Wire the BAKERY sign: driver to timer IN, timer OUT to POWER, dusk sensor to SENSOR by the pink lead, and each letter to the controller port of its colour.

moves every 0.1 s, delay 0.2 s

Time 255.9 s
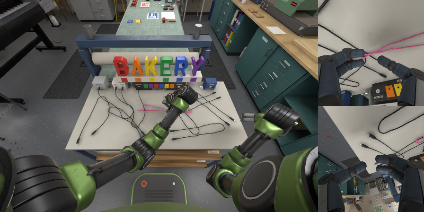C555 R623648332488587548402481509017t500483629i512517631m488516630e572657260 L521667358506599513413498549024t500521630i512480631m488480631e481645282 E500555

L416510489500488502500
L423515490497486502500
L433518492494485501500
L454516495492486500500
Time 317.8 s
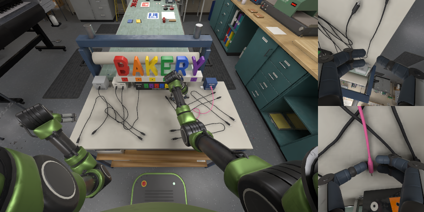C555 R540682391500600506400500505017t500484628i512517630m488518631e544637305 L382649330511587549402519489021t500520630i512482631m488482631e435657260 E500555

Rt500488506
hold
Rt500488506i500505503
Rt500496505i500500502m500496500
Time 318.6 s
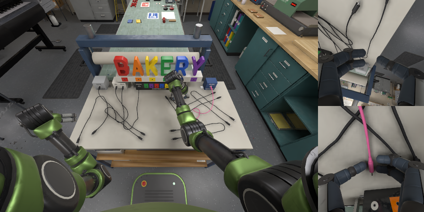C555 R541681391501600506400500505016t500483629i512517631m488515631e544637305 L382649330511587549402519489021t500520630i512482631m488482631e435657260 E500555

Rt500503501i500495500m500495499
Rt500503502i500496501m500495500
Rt500498502i500496501m500499500
Rt500499501i500501500m500499499
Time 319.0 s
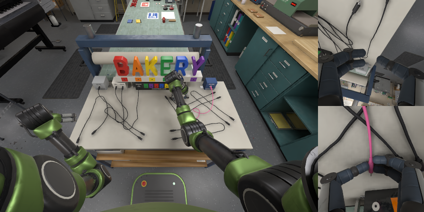C555 R541682391500600506400500505005t500488628i512511630m488510631e544637305 L381649330511587549402519489021t500520630i512482631m488482631e435657260 E500555

Rt500501499i500499499m500497497
Rt500504498i500498499m500495497
Rt500505498i500497499
Rt500504499
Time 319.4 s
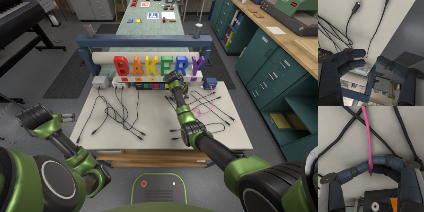C555 R541682391500600506400500505004t500488627i512510629m488509630e544637305 L381649330511587549402519489021t500520630i512482631m488482631e435657260 E500555

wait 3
R501503498
R501500499t500502500i500498500m500497499
R501498499
R501496499t500501501i500499501m500498499
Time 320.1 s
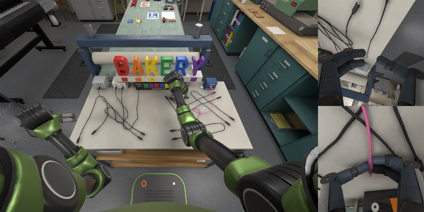C555 R541682391500600506400500505003t500489626i512510628m488509630e544637305 L381649329511587549402519489021t500520630i512482631m488482631e435657259 E500555

R501496500i500499500
hold
R500497499
hold
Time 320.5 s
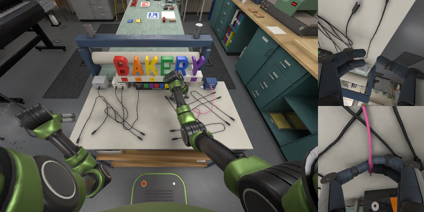C555 R541681390500600506400500505004t500488628i512510630m488509630e544637304 L381649329511587549402519489021t500520630i512482631m488482631e435657259 E500555

Rm500498499
hold
hold
hold
hold
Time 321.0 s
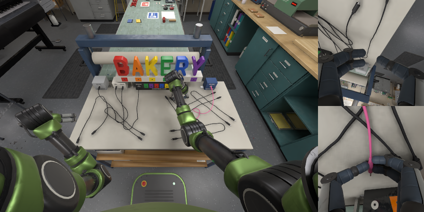C555 R540681390500600506400500505004t500488628i512510630m488509630e544637304 L381649329511587549402519489021t500520630i512482631m488482631e435657259 E500555

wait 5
R501496499
R501492499
R501487500
R501484500500499501500
R503480503498497504500
R505478507497495508500
